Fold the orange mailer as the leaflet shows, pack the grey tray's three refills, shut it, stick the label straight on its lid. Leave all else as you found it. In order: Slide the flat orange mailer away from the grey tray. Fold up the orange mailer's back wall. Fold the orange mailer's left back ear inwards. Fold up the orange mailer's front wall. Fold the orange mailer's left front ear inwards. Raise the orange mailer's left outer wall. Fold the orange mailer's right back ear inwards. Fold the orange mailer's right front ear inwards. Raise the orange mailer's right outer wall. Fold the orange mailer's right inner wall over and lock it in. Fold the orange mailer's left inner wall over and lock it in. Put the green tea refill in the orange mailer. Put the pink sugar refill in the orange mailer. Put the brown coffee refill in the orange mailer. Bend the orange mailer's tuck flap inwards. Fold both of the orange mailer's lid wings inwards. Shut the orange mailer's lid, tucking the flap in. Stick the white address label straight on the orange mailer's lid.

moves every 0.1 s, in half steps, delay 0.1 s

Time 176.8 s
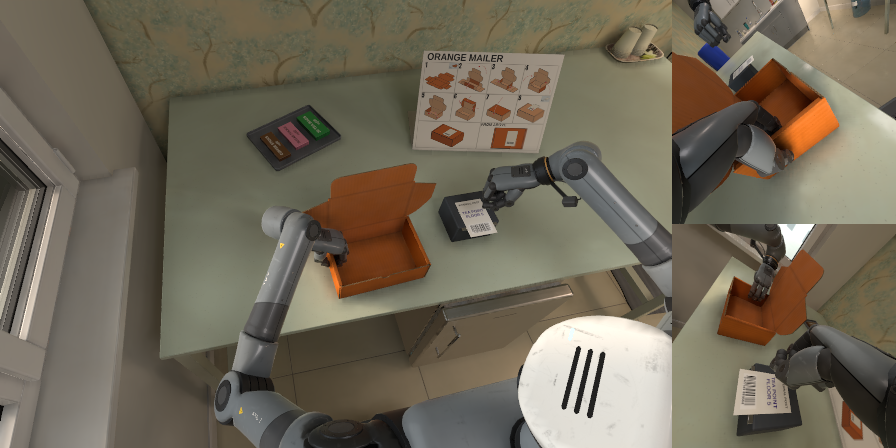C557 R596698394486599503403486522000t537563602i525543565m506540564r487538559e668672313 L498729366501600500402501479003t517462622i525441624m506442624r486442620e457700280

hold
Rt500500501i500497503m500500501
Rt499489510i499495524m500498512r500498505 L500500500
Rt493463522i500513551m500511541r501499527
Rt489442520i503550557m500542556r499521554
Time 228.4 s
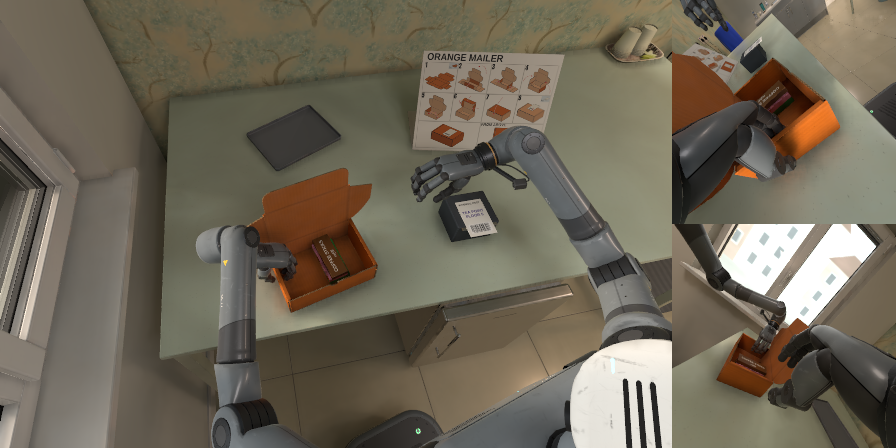C557 R555685389451587488416450479044t517517624i526577625m506577624r485577621e647687336 L464729356500600500407499464026t517475623i526431624m506432624r486433620e461691266

hold
hold
hold
Li500499501
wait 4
R492496503494504506500 L499496499
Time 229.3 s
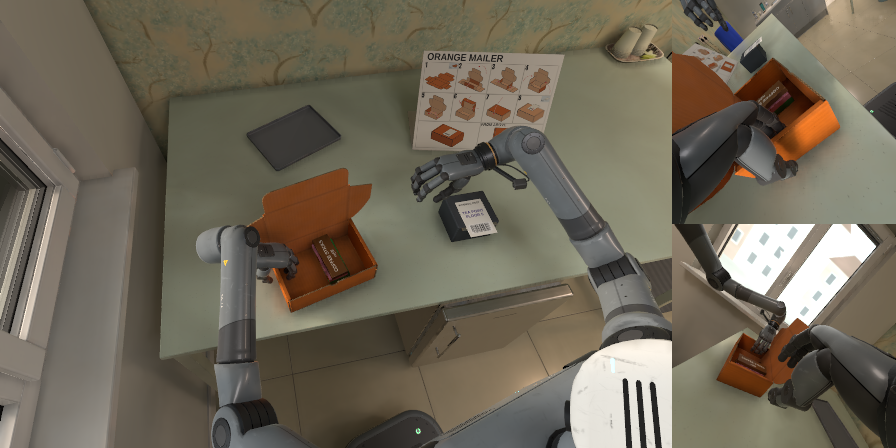C557 R554685389451587488416450479044t517517624i526577625m506577624r485577621e647687336 L464729356500600500407499464031t517477623i526429625m506430624r485430620e461691266

R475490506486512514500 L497490497
R463486509480518520500 L497478497
R459486510479520524500 L497460497
R462486510479520524500 L499436499
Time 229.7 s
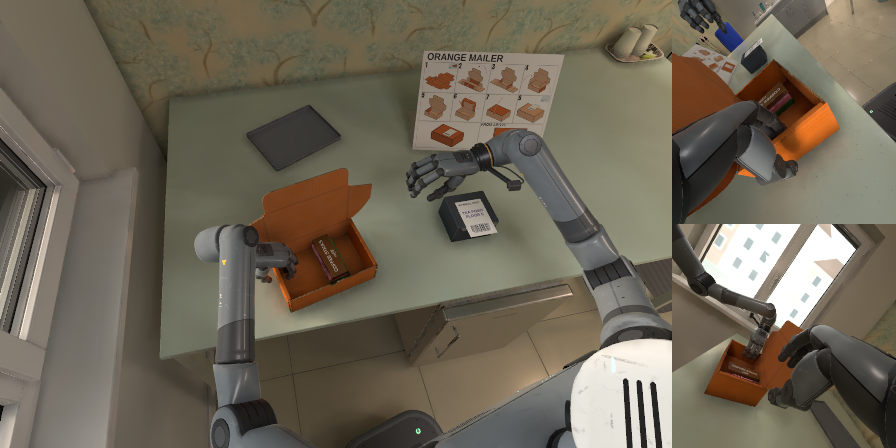C557 R548682390441579484421440493044t517517624i526577625m506577624r485577621e644691335 L464726356500600499407499464031t517477623i526429625m506430624r485430620e460690266

R463486509479520524500 L499414499500502500500
R463488509479520524500 L507422496501494499500t500499500i500502499
R463490509478520523500 L521458490503478497500t501495500i500505499m500501500
R461488509478522523500 L532484484506466497500t500499500i500502499m500499500
